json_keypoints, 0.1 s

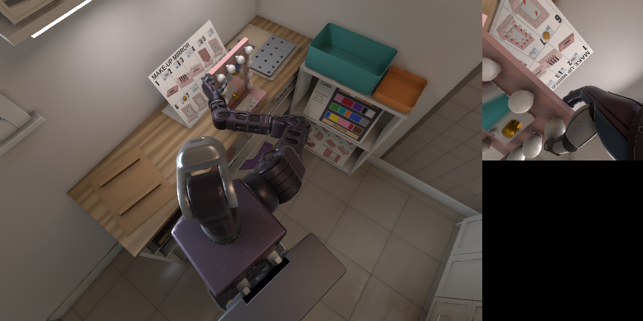R 574 -350 1079, 47 -88 0, 88 47 -1, 56, tips 13 3 104, 20 73 105, 5 72 105, -9 34 55, -18 33 50. Base. Camera -49 16 1817, 35 -25 -90, -64 -76 -4
{"arm": {"points": [517.7, -243.8, 1078.9, 540.3, -367.7, 1079.4, 607.8, -331.9, 1078.7], "thumb": [12.7, 3.5, 104.1], "index": [20.4, 72.6, 105.2], "middle": [5.5, 72.5, 105.5], "ring": [-8.5, 34.1, 55.3], "little": [-17.9, 32.8, 49.6]}, "base": [0.0, 0.0, 0.000]}

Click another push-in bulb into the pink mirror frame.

{"arm": {"points": [517.3, -243.7, 1079.6, 541.5, -366.8, 1080.1, 606.0, -332.5, 1079.4], "thumb": [8.4, 5.7, 105.1], "index": [19.2, 75.6, 106.2], "middle": [5.5, 76.5, 105.6], "ring": [-8.9, 34.5, 55.4], "little": [-17.5, 32.9, 49.0]}, "base": [0.0, -0.1, 0.000]}
